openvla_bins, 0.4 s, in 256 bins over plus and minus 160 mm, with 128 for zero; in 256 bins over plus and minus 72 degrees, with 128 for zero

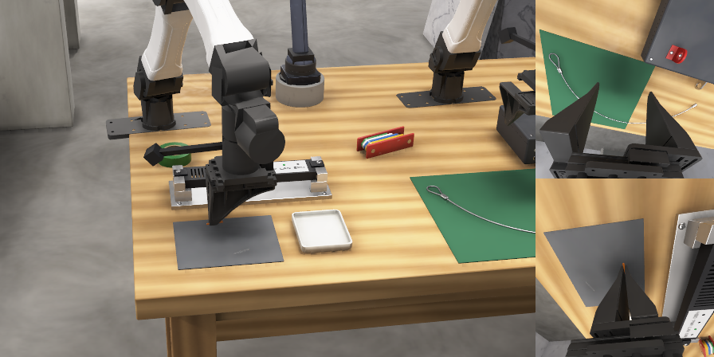R -86 62 1406, -2 86 51, -23 -50 84, 3. L 443 -105 1513, -3 85 52, 97 -9 22, 75. Camera 788, 1 -86 -50

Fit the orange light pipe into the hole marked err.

128 133 133 129 106 114 6 128 128 128 128 128 128 255
